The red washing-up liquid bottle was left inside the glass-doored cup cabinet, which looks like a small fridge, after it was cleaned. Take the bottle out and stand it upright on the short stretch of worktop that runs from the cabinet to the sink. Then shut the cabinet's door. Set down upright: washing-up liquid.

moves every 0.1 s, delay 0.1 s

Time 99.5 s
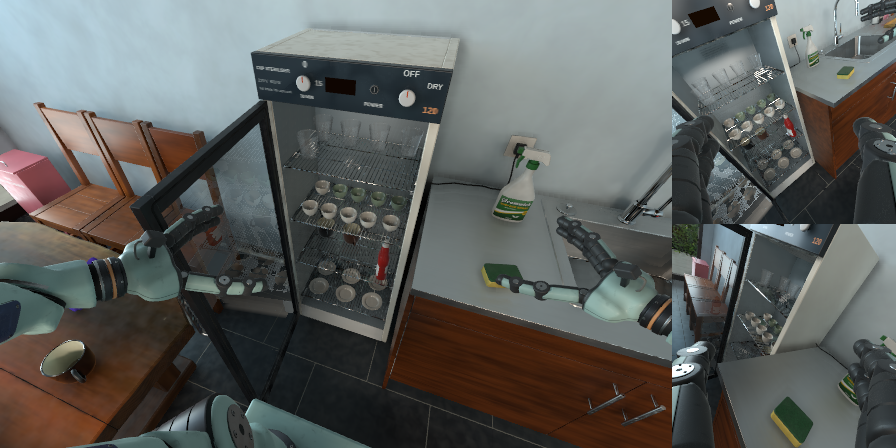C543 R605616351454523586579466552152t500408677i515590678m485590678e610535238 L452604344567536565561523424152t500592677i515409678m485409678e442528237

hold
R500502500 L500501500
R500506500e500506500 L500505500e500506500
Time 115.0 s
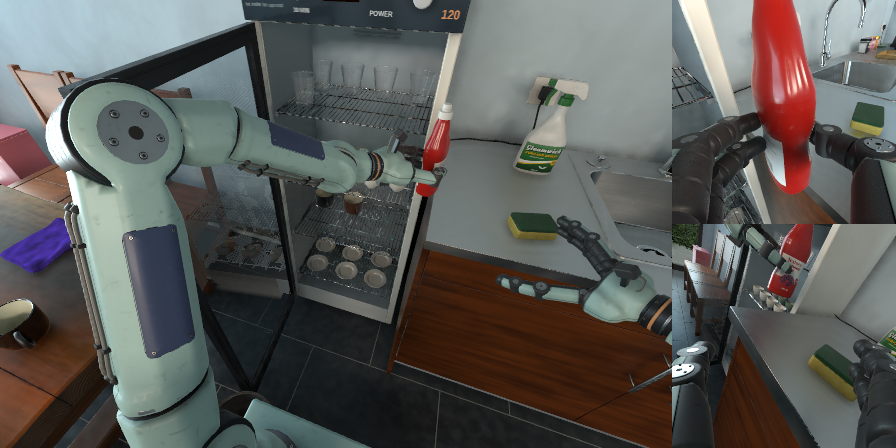C543 R605616351454523586579466552152t500408677i515590678m485590678e610535237 L561598407584527547549500413043t500533676i515466678m485469678e445537320

L547500475500505500500e523503507
L542506478500505500500
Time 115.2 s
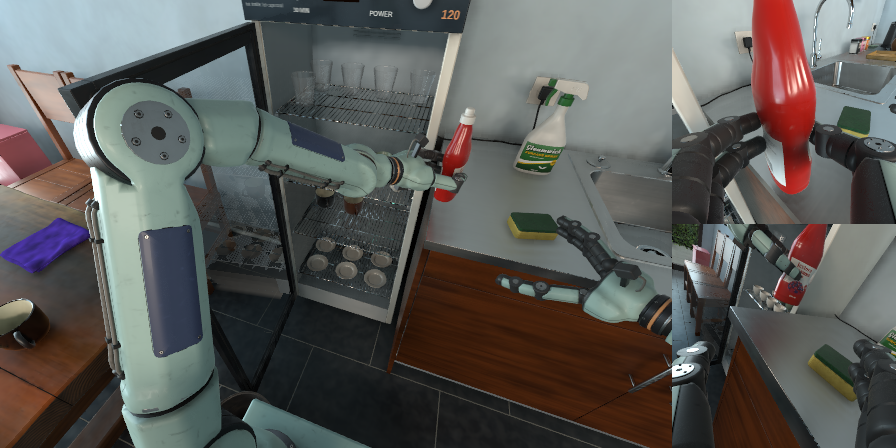C543 R605616352454523586579466551152t500408677i515590678m485590678e610535238 L574598400586528543544500410043t500533676i515466678m485469678e452537322

L534513482500504500500
L522520488
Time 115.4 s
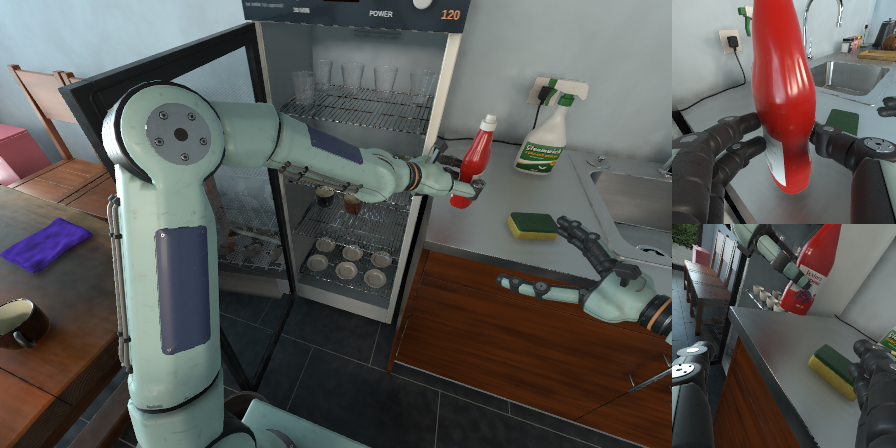C543 R605616351454523586579466551152t500408677i515590678m485590678e610535238 L580600397587528540542500409043t500533676i515466678m485469678e455538323

L510523494501501499500
L503519498
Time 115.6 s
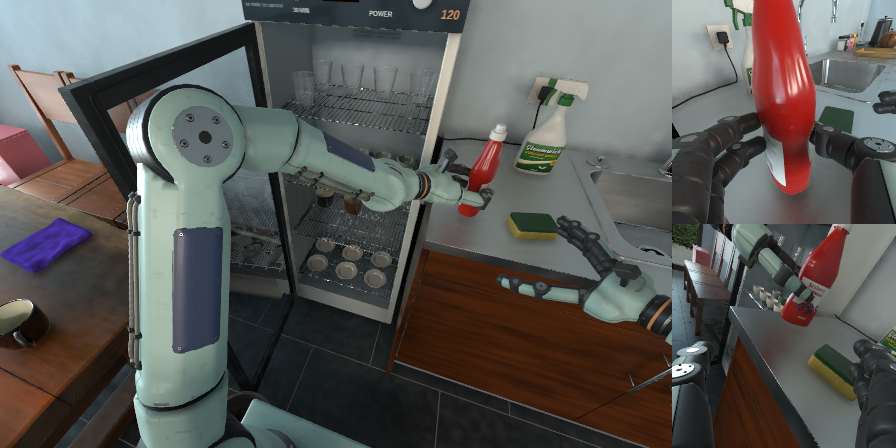C543 R605616352454523586579466552152t500408677i515590678m485590678e610535238 L584605395588528539541500409043t500533676i515466678m485469678e460539325

L500512500
L500505499
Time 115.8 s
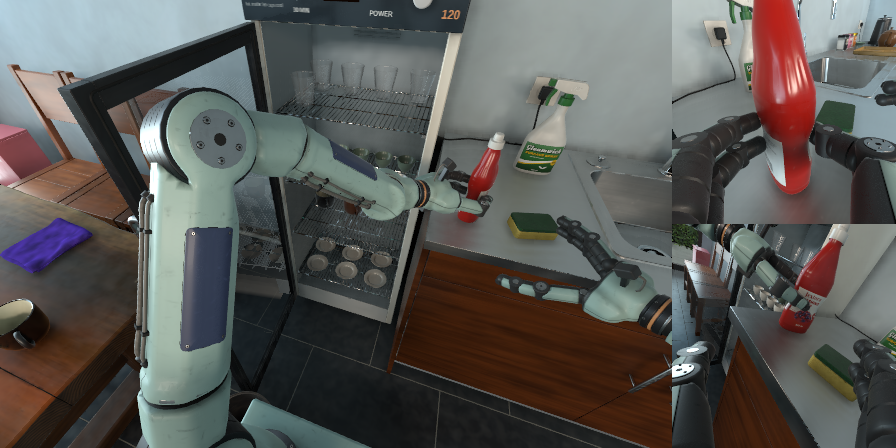C543 R605616351454523586579466552152t500408677i515590678m485590678e610535237 L585609395588527539541500409043t500533676i515466678m485469678e463540326

hold
hold
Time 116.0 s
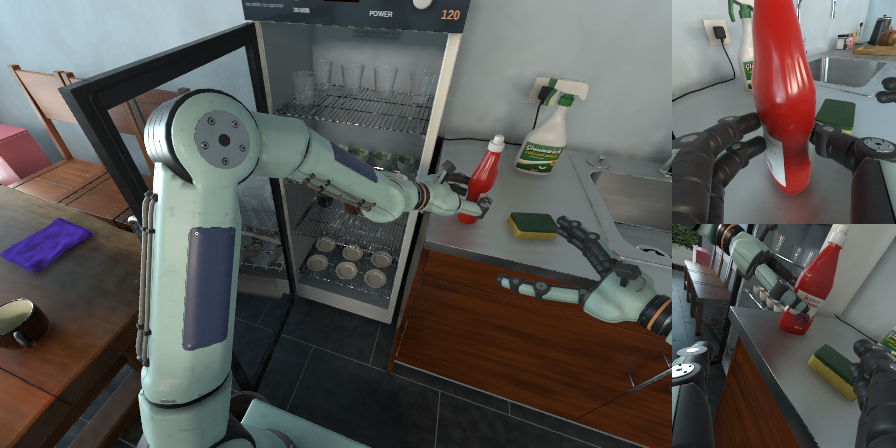C543 R605616351454523586579466552152t500408677i515590678m485590678e610535238 L585609395588527539541500409043t500533676i515466678m485468678e464540326

L499501500499500501500t500486496i500513497m500512497
Lt500499500i500501500m500501500
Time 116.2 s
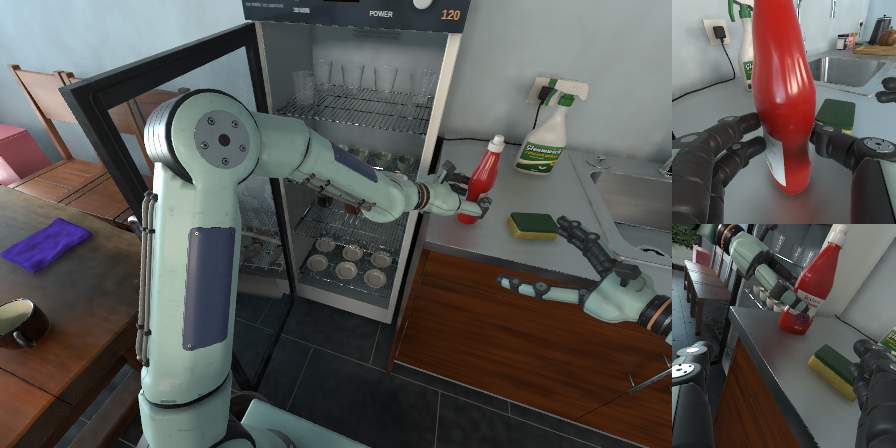C543 R605616352454523586579466552152t500408677i515590678m485590678e610535238 L585609395588527539541500409043t500533676i515466678m485468678e463540326

Lt500501500i500499500m500499500
hold
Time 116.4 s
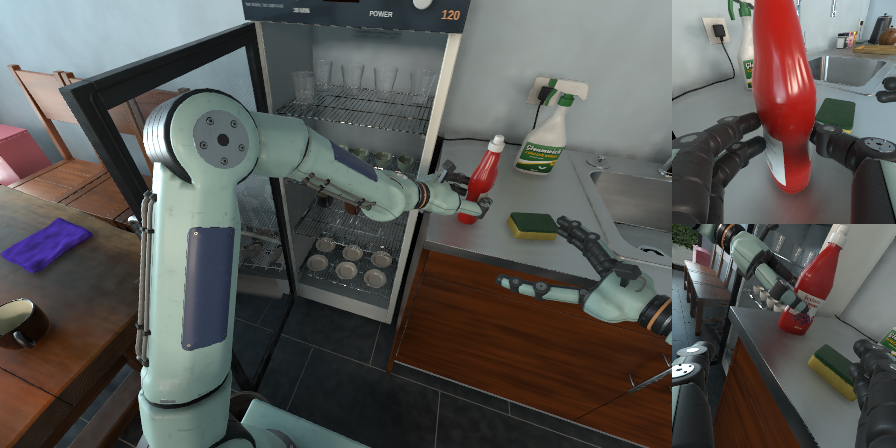C543 R605616352454523586579466552152t500408677i515590678m485590678e610535238 L585609395588528539541500409045t500535676i515465678m485468678e463540326

Lt500500499i500499500m500499500
Li500499500m500499500
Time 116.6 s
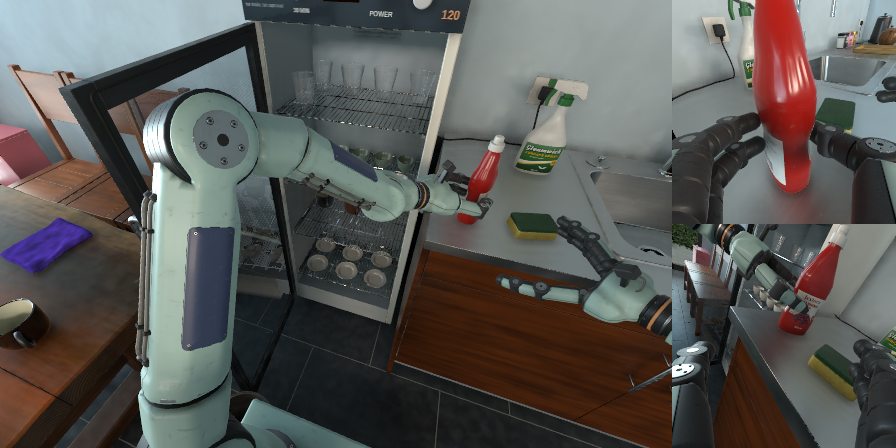C543 R605616352454523586579466552152t500408677i515590678m485590678e610535238 L585610395588528539541500409047t500536676i515464678m485467678e463540326

Lt500504500i500495500m500495500
Lt500509501i500492500m500490500
